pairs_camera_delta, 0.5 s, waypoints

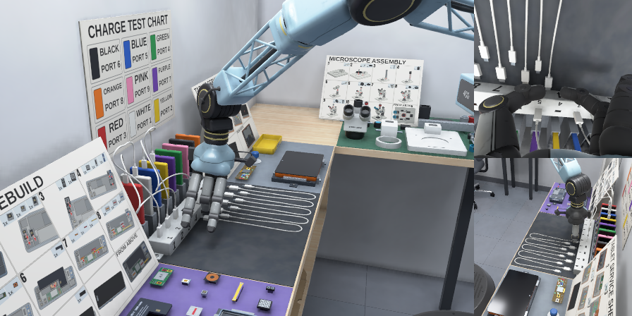R -69 125 1159, -10 94 33, -16 31 -94, 25, tips 0 -25 158, 30 122 159, 0 23 160, -30 125 157. Base. Camera 574, 1 -93 -36

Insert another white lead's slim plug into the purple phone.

position x=-1 y=+4 z=+4 rotation rx=+1.3 ry=-1.5 rz=-3.0 grip=+1 thumb thumb_x=+0 thumb_y=+1 thumb_z=-1 index index_x=+0 index_y=+3 index_z=-3 middle middle_x=+0 middle_y=+0 middle_z=+0 ring ring_x=+0 ring_y=+1 ring_z=+0 | base forward=+0 left=+0 turn_left=+0.0
